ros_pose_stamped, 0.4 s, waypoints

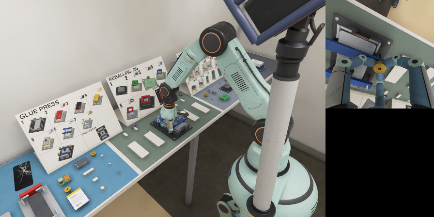R 443 5 50, 0 0 -100, 22 98 0, 21, tips 0 -19 132, 16 9 132, -15 9 132. Base. Camera -95 710 839, 51 -62 -59, -78 -63 -1
pose: {position: {x: 0.4432, y: 0.0054, z: 0.0501}, orientation: {x: -0.110, y: -0.994, z: 0.000, w: 0.002}}
gripper: {position: 0.0209}
thumb: {thumb_x: 0.0000, thumb_y: -0.0191, thumb_z: 0.1322}
index: {index_x: 0.0163, index_y: 0.0090, index_z: 0.1318}
middle: {middle_x: -0.0151, middle_y: 0.0089, middle_z: 0.1319}
base: {forward: 0.0000, left: 0.0000, turn_left: 0.000}

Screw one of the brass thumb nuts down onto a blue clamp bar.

pose: {position: {x: 0.4432, y: 0.0061, z: 0.0512}, orientation: {x: -0.562, y: -0.827, z: -0.001, w: 0.002}}
gripper: {position: 0.0061}
thumb: {thumb_x: 0.0000, thumb_y: -0.0123, thumb_z: 0.1287}
index: {index_x: 0.0078, index_y: 0.0043, index_z: 0.1265}
middle: {middle_x: -0.0076, middle_y: 0.0042, middle_z: 0.1268}
base: {forward: -0.0005, left: 0.0004, turn_left: 0.000}
